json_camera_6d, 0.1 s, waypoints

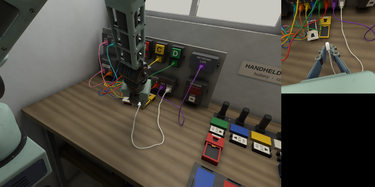R -4 44 732, 6 41 91, 97 18 -15, 16. Base. Camera 1307, 8 -85 -52
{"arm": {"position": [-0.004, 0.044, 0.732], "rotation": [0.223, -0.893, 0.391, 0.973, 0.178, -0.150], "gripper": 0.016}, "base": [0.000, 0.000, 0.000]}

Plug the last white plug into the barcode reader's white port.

{"arm": {"position": [0.071, 0.025, 0.727], "rotation": [0.328, -0.871, 0.366, 0.935, 0.242, -0.261], "gripper": 0.000}, "base": [0.000, 0.000, 0.000]}
